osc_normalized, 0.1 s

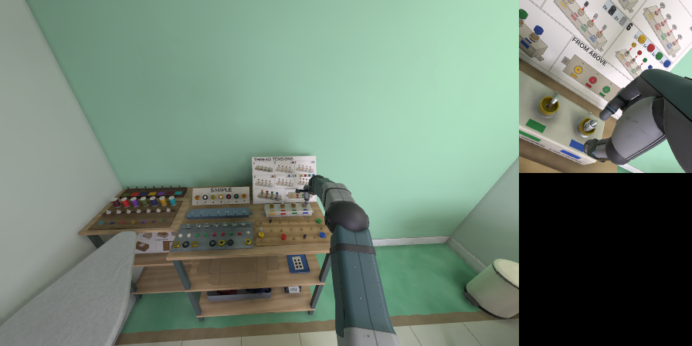R 815 -24 104, 1 0 -100, 100 -5 1, 19, tips 15 23 125, 15 71 126, 6 44 70. Camera 30 180 764, 85 7 -52, 8 -100 0

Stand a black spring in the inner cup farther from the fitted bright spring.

[-0.126, 0.015, -0.032, 0.000, 0.000, 0.000, 0.60, 0.000, 0.000, 0.000, 0.000, 0.000, 0.000, 0.000, -0.002, 0.009]
